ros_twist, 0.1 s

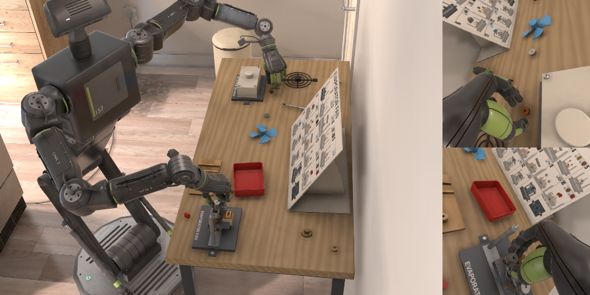R 559 -39 955, -1 -1 -100, 41 91 -1, 12, tips 15 33 124, 24 60 125, 6 60 124, -10 40 64, -21 39 58. L 317 627 900, -1 -1 -100, -85 52 0, 28, tips 15 -25 124, 23 -68 125, 6 -68 125, -10 -40 66, -22 -39 60. Base. Camera 1350 -926 2193, -49 58 -65, 80 60 -7

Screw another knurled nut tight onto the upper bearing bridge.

right_twist: {linear: {x: -0.004, y: 0.003, z: 0.010}, angular: {x: 0.04, y: 0.02, z: -1.74}}
right_gripper: {position: 0.000}
right_thumb: {thumb_x: -0.003, thumb_y: -0.025, thumb_z: 0.007}
right_index: {index_x: 0.000, index_y: 0.000, index_z: 0.000}
right_middle: {middle_x: 0.000, middle_y: 0.000, middle_z: 0.000}
right_ring: {ring_x: 0.001, ring_y: 0.004, ring_z: -0.012}
right_little: {little_x: 0.000, little_y: 0.000, little_z: 0.000}
left_twist: {linear: {x: -0.005, y: -0.003, z: 0.004}, angular: {x: 0.00, y: 0.00, z: 0.00}}
left_gripper: {position: 0.028}
left_thumb: {thumb_x: 0.000, thumb_y: 0.000, thumb_z: 0.000}
left_index: {index_x: 0.000, index_y: 0.000, index_z: 0.000}
left_middle: {middle_x: 0.000, middle_y: 0.000, middle_z: 0.000}
left_ring: {ring_x: 0.000, ring_y: 0.000, ring_z: 0.000}
left_little: {little_x: 0.000, little_y: 0.000, little_z: 0.000}
cmd_vel: {linear: {x: 0.000, y: 0.000}, angular: {z: 0.00}}
